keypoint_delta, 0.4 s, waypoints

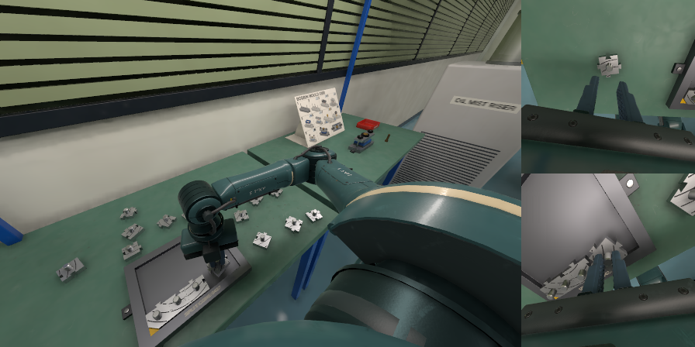R -108 433 222, 0 100 1, 96 0 29, 13. L -429 387 30, 1 100 0, 86 -1 51, 28. Base. Camera 497, 0 59 81, 100 0 0

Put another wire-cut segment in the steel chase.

R490503481511501507488501489 L501500500503500502494500498 B500500500
